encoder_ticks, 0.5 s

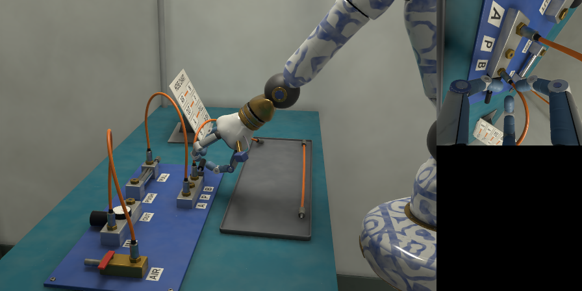R joints -1 16 -6 127 2 -8 1, 589 -52 80, 71 -9 -70, 69 -9 72, 24, tips 0 -20 133, 18 10 133, -18 10 133. Torso joints 434. Base. Camera 385 995 497, 15 -93 -34, -99 -15 0
2035,2225,1975,3490,2074,1956,2057,24,0,-20,133,18,10,133,-18,10,133,434,0,0,2048

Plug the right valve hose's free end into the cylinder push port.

2441,2154,2345,3484,1941,2124,2011,24,0,-20,133,17,10,133,-18,11,133,434,0,0,2048
